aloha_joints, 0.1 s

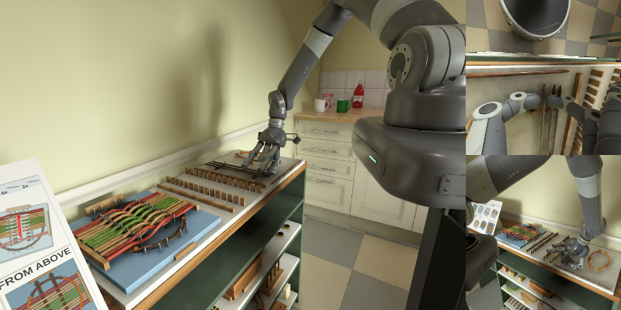R joints 80 53 26 104 -18 47 -136, 373 -361 31, 15 34 -93, 36 85 38, 9, tips 0 -17 158, 30 122 159, 0 15 160, -30 124 157. Torso joints 838. Base. Camera 309 518 390, 20 -93 -31, -98 -20 -4
[1.405, 0.918, 0.462, 1.820, -0.306, 0.820, -2.368, 0.06, 0.000, -0.017, 0.158, 0.030, 0.122, 0.159, 0.000, 0.015, 0.160, -0.030, 0.124, 0.157, 0.838, 0.000, 0.000, 0.000]

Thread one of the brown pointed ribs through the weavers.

[1.405, 0.917, 0.462, 1.821, -0.305, 0.819, -2.368, 0.05, 0.000, -0.015, 0.158, 0.030, 0.126, 0.156, 0.000, 0.013, 0.160, -0.030, 0.124, 0.157, 0.838, 0.000, 0.000, 0.000]
